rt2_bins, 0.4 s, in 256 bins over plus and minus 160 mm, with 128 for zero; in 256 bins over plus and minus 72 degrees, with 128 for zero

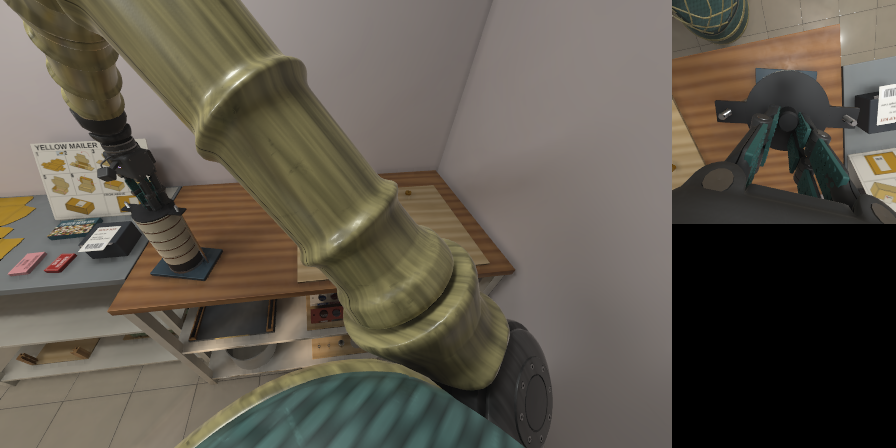R 849 -68 266, 0 0 -100, 90 43 0, 23. Base. Head -44 43. Camera 110 -58 677, 53 -51 -68, -69 -72 0

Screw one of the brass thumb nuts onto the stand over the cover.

0 128 127 131 128 128 129 160 128 128 128 128 128
